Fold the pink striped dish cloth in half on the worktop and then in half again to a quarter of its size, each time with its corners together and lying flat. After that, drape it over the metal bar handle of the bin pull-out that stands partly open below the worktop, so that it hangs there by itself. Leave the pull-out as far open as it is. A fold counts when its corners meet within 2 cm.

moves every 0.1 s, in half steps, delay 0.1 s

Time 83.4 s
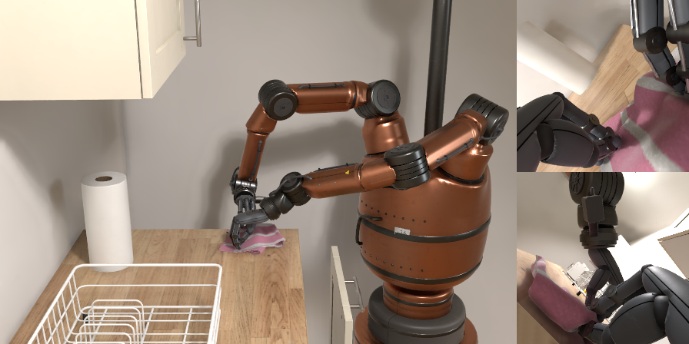C519 R488685680503565424502424435002t513524604i519538604m506539606r490538602e510605722 L480689658472596492595529510000t511460603i518462604m503460605r490462602e586627634

R458500497 L458502497
R456500497 L456502497
R456498497 L456502497
R460500497 L460502497
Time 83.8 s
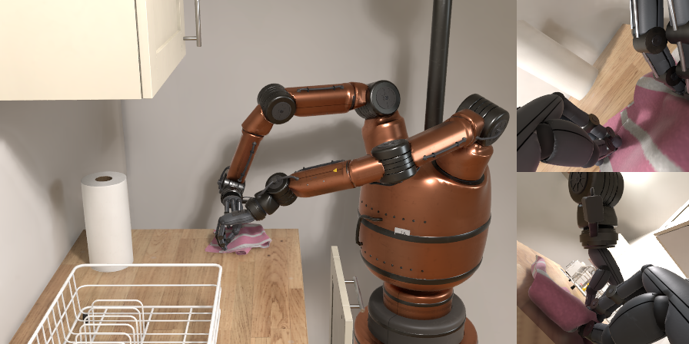C519 R479685679503565424502424435002t513524604i519538604m506539606r490538602e509609724 L472689657472596492595529510000t511460603i518462604m503460605r490462602e579627642

R466500497 L464502497
R480500499 L478502499
R492498500
hold
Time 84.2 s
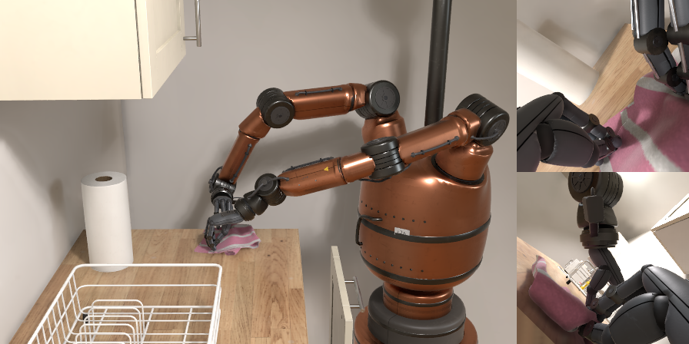C519 R472685679503565424502424435002t513524604i519538604m506539606r490538602e508612726 L465689657472596492595529510000t511460603i518462604m503460605r490462602e574627651

hold
L508480496500502502500
L518460492502504504500
R502490496502500502500 L536452481504504504500
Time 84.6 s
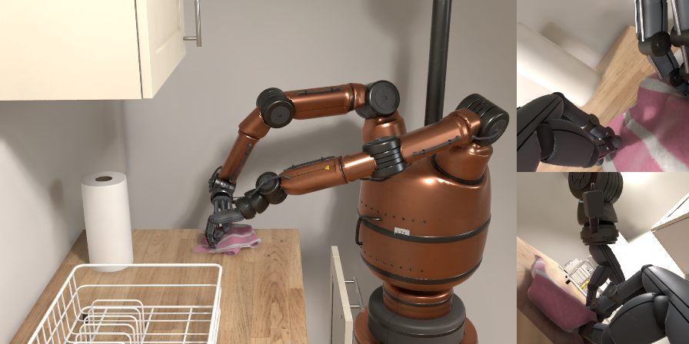C519 R472685679503565424502424435002t513524604i519538604m506539606r490538602e508612726 L465688657472596492595529509000t511460603i518462604m503460605r490462602e575626649

R504480492504500502500 L551456475504504506500e550478421
R506472490508500500500 L565464464504504508500e570490412
R506464488512500500500 L575474460504504508500t502498499i499500500m500500499r500496500
R508458482514500502500 L581482460502504508500
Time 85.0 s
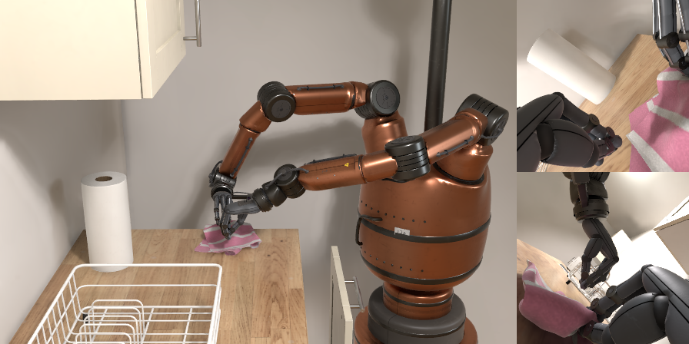C519 R472681677502567426502426433002t513524604i519538604m506539606r490538602e509607724 L475678651467594495594533507000t511460603i518462604m503460605r490462602e585621633

R509452476514500502500 L583484462502504508500t502497499m500501499
R513446468516500500500 L585488468502504508500t503493498i499504499m501503499
R515442460518498500500 L587490472500504508500t502500500i501500500m500501500
R517440456520498501500 L587492474500504508500t502501500
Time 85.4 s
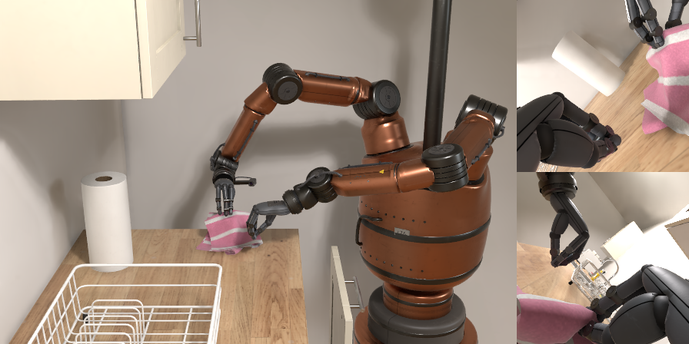C519 R474670671502576435502435424002t513524604i519538604m506539606r490538602e513593719 L495674642460592498592540505000t510460603i517460605m503458606r490458602e604623617

R519440453520500501500 L583494476500504508500t501501500i501500500m500501499e595524465
R523444449518500500500 L576496482500504506500e589538478
R523450445516500500500 L566498486500504506500e582546488
R523456445514500500500 L556498493500504504500e570544496
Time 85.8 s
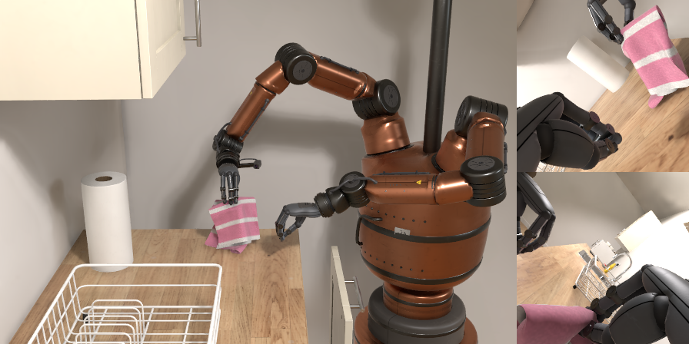C519 R478658661502584446502446416002t513524604i519538604m506538606r490538602e522578713 L512673637455589499589545502000t511461603i519459605m503458605r490458602e624628610

R523462447512500502500 L548500495500504504500t501500499e558538500
R523464447512500502500 L542500497500502504500m499500500e552532503
R523466447512500500500 L540500499500502504500t500501499e548534507
R521468453510500500500 L536500499e544532509
